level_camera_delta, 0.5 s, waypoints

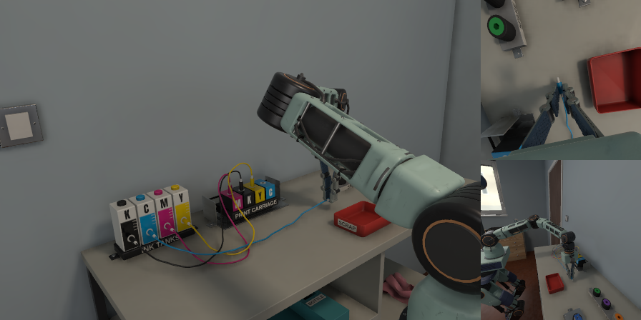R 235 447 1039, 3 99 11, 63 7 -78, 10. Base. Camera 496, -2 30 95, 100 6 0

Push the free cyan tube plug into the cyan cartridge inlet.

R448437505497539561490
